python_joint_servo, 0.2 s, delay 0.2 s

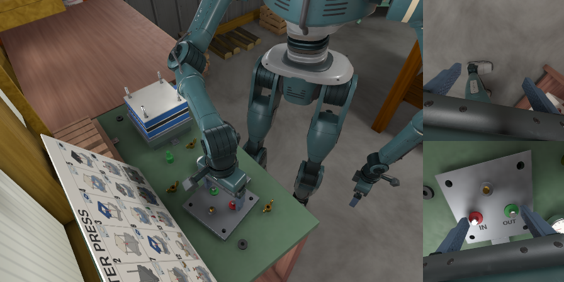R joints 58 8 -63 63 -128 92 60, 534 -49 896, 0 0 -100, -23 -97 0, 92. L joints 6 34 -94 49 -162 15 -25, 97 327 495, -1 -1 -100, 99 -17 -1, 110. Torso joints 488. Camera 853 134 1533, -55 -35 -75, -46 88 -7
right.servo_j([1.006, 0.143, -1.107, 1.102, -2.232, 1.609, 1.039])
right.gripper.move(0.092)
left.servo_j([0.112, 0.598, -1.634, 0.860, -2.820, 0.263, -0.430])
left.gripper.move(0.110)
torso.move(0.488)

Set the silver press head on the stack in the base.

right.servo_j([1.002, 0.142, -1.109, 1.097, -2.234, 1.601, 1.037])
